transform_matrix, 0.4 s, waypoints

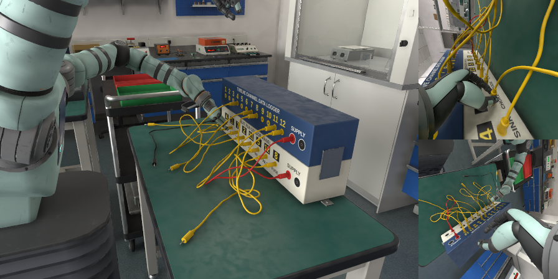R 502 -98 452, 46 -38 -80, 0 90 -43, 9, tips 13 24 104, 13 54 105, 5 37 63. L 633 247 55, 63 -6 -77, 2 100 -6, 0, tips 15 -32 104, 15 -51 105, 6 -38 52. Base. Camera 218 -733 458, 31 87 -39, 94 -34 -1
right matrix: -0.890 -0.001 0.455 0.502 -0.197 0.902 -0.384 -0.098 -0.410 -0.431 -0.804 0.452; gripper: 0.009; thumb: 0.013 0.024 0.104; index: 0.013 0.054 0.105; middle: 0.005 0.037 0.063
left matrix: -0.773 0.019 0.634 0.633 -0.022 0.998 -0.056 0.247 -0.634 -0.057 -0.771 0.055; gripper: 0.000; thumb: 0.015 -0.032 0.104; index: 0.015 -0.051 0.105; middle: 0.006 -0.038 0.052
base: 0.000 0.000 0.000

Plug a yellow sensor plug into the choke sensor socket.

right matrix: -0.890 -0.001 0.455 0.504 -0.197 0.902 -0.384 -0.098 -0.410 -0.431 -0.803 0.452; index: 0.012 0.055 0.105
left matrix: -0.770 0.016 0.638 0.631 -0.023 0.998 -0.053 0.247 -0.638 -0.055 -0.768 0.055; gripper: 0.002; thumb: 0.015 -0.031 0.104; index: 0.015 -0.053 0.105; middle: 0.006 -0.037 0.053
